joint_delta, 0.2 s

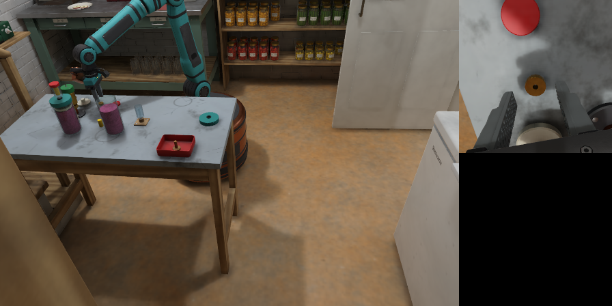R joints 41 4 108 0 69 46, 523 -403 845, 0 1 -100, 100 5 0, 44. Base. Camera 2002 437 1674, -78 -10 -62, -9 99 -6

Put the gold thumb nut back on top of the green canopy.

R501509521500470499500 B500500500
